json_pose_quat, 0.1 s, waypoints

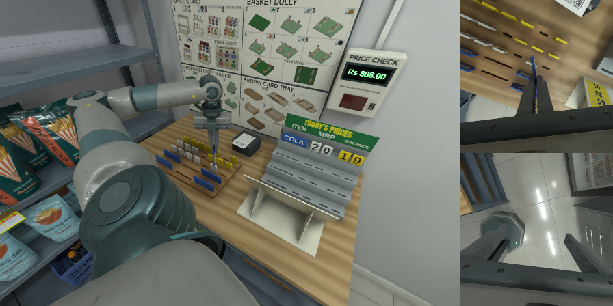R 458 -391 351, 0 0 -100, 0 -100 0, 128. L 353 587 164, 0 0 -100, 83 -56 0, 5. Base. Head 57 41. Camera 99 72 640, 41 64 -65, 84 -54 0
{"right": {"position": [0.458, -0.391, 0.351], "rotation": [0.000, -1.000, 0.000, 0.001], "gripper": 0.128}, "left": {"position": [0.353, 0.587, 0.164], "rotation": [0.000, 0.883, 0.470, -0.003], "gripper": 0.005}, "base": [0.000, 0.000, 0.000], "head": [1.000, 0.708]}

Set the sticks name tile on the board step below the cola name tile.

{"right": {"position": [0.457, -0.391, 0.351], "rotation": [0.001, -1.000, 0.000, 0.001]}, "left": {"position": [0.390, 0.566, 0.170], "rotation": [-0.002, 0.941, 0.337, 0.001], "gripper": 0.000}, "base": [0.000, 0.000, -0.001], "head": [0.996, 0.708]}
